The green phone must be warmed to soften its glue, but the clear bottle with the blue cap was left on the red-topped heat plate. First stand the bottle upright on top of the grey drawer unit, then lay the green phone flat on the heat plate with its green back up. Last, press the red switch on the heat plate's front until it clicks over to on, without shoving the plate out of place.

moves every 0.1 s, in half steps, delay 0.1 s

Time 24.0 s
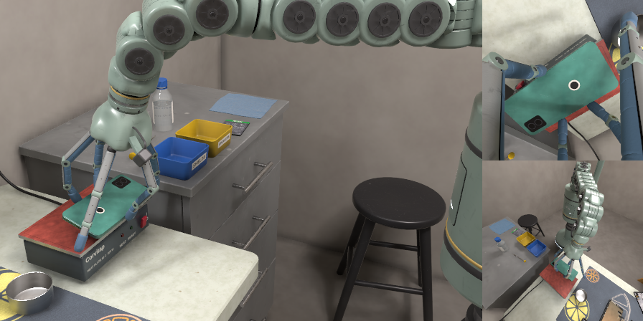C526 R442619446470595513413468538078t500453691i617462683m526536691r474536691l397467689e516539443

Rm493483497r507483497
Rm493483497r507483497
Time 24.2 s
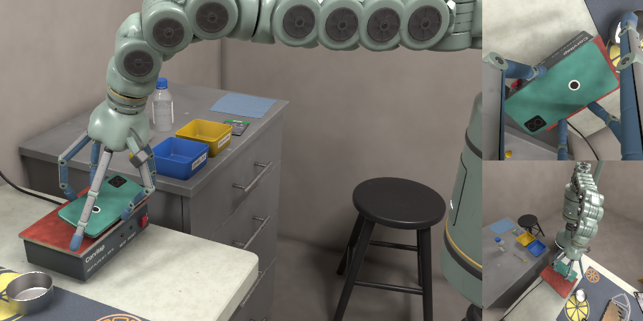C526 R440619446469594514414466538078t500453691i617462683m526536691r474536691l397467689e516539443

R500502500m494483496r506483496
R500508500m494483496r506483496
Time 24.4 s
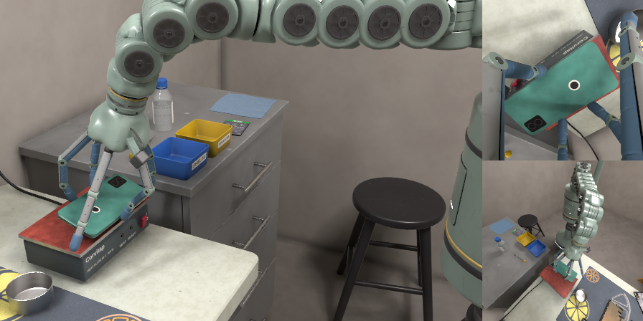C526 R440619446469594514414466538078t500453691i617462683m526536691r474536691l397467689e516539443

R500518500m494482496r506483496
R500526500m494483497r506483497
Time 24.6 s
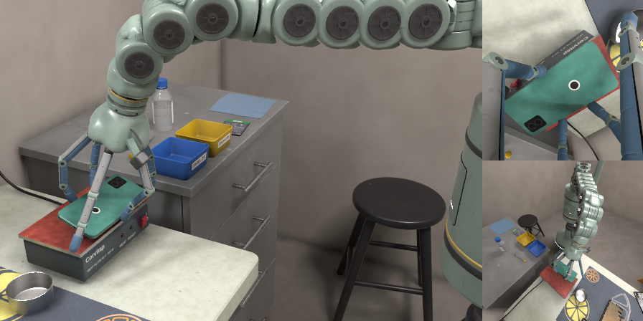C526 R440620446469594514414466538078t500453691i617462683m526536691r474536691l397467689e516540443

R500526500t500519497i501500499m496487498r504487498
R500518500t500506499i501500500m499496499r501496499
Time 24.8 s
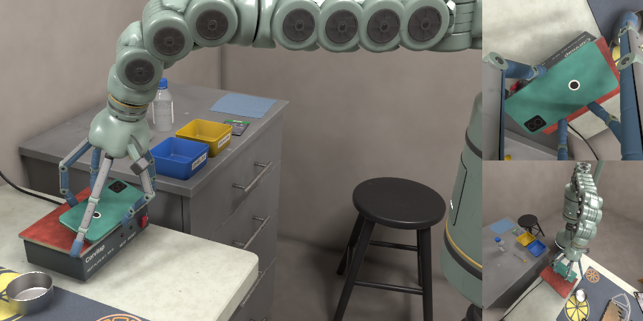C526 R440622446469594514414466538078t500453691i617462683m526536691r474536691l397467689e516541443

Rt500499500i501500500m500501500r500501500
Rt500499500m501501500r499501500
